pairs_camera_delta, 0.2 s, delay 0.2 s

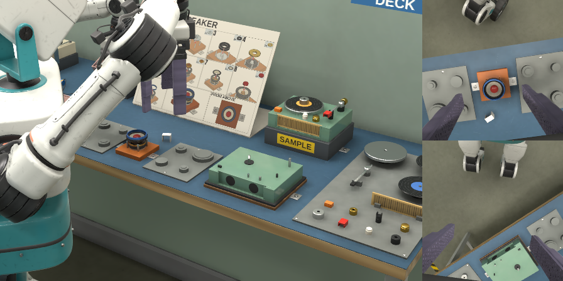R -78 -93 1449, 0 89 45, -23 -43 87, 128. L -207 -98 1791, 1 89 45, -83 -24 50, 99. Camera 1684, 0 -89 -45

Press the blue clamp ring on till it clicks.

R: position x=+0 y=+0 z=+0 | L: position x=-5 y=-8 z=-12 rotation rx=-0.1 ry=-0.3 rz=+0.5 grip=+29
